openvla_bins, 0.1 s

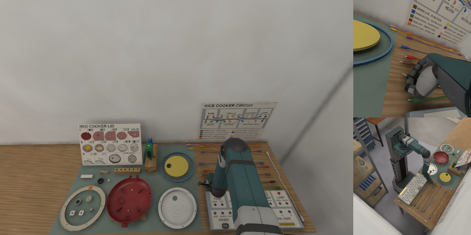R 192 427 1068, -27 63 73, 43 -60 67, 0, tips 18 34 106, 19 56 108, 7 44 68. Base. Camera 1026, 0 -75 -66

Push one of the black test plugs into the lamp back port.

128 128 128 132 130 141 0 128 128 128 128 128 128 128 128 128 128 128 128
